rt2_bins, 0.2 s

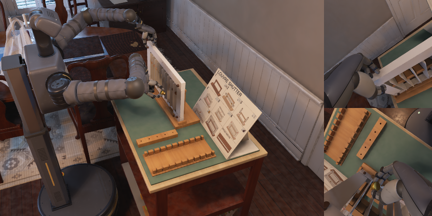R 563 -176 209, 83 -24 -50, -54 -19 -82, 17, tips 14 32 124, 24 63 125, 6 63 125, -10 43 56, -22 42 51. L 636 163 319, 3 0 -100, -100 0 -3, 18, tips 15 -23 124, 15 -70 125, 6 -43 75, -10 -40 66, -21 -39 59. Base. Camera 47 -1435 1191, 30 72 -63, 92 -39 -1

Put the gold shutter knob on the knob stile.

0 133 151 138 110 111 143 250 128 128 128 128 128 128 128 128 128 128 128 128 128 128 128 128 128 128 128 128 128 203 128 128 128 128 128 128 128 128 128 128 128 128 128 128 128 128 128 128
